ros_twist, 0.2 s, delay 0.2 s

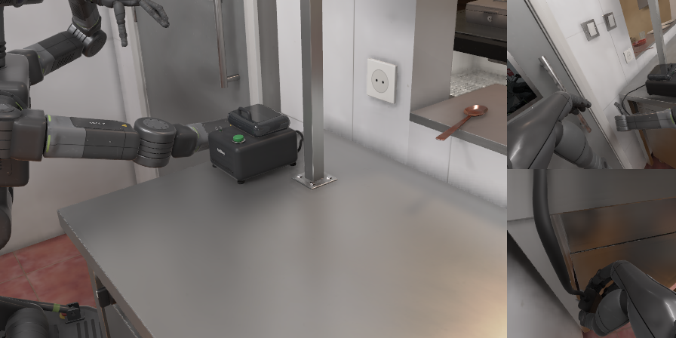R 723 -144 698, 59 -8 -80, -29 -95 -11, 33, tips 15 22 124, 21 67 125, 4 73 125, -12 64 122, -28 66 109. L 435 115 1115, 27 -35 -90, -90 25 -36, 96, tips 15 12 123, 21 -106 124, 4 -106 125, -13 -107 122, -28 -104 102. Camera 225 -1452 1448, 27 86 -43, 94 -32 -6

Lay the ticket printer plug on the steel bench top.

right_twist: {linear: {x: -0.025, y: 0.042, z: 0.110}, angular: {x: -0.34, y: 0.14, z: 0.34}}
right_gripper: {position: 0.018}
right_thumb: {thumb_x: 0.000, thumb_y: 0.000, thumb_z: 0.000}
right_index: {index_x: 0.000, index_y: 0.000, index_z: 0.000}
right_middle: {middle_x: 0.000, middle_y: 0.000, middle_z: 0.000}
right_ring: {ring_x: 0.000, ring_y: 0.000, ring_z: 0.000}
right_little: {little_x: 0.000, little_y: 0.000, little_z: 0.000}
left_twist: {linear: {x: 0.000, y: 0.000, z: 0.000}, angular: {x: 0.00, y: 0.00, z: 0.00}}
left_gripper: {position: 0.096}
left_thumb: {thumb_x: 0.000, thumb_y: 0.000, thumb_z: 0.000}
left_index: {index_x: 0.000, index_y: 0.000, index_z: 0.000}
left_middle: {middle_x: 0.000, middle_y: 0.000, middle_z: 0.000}
left_ring: {ring_x: 0.000, ring_y: 0.000, ring_z: 0.000}
left_little: {little_x: 0.000, little_y: 0.000, little_z: 0.000}
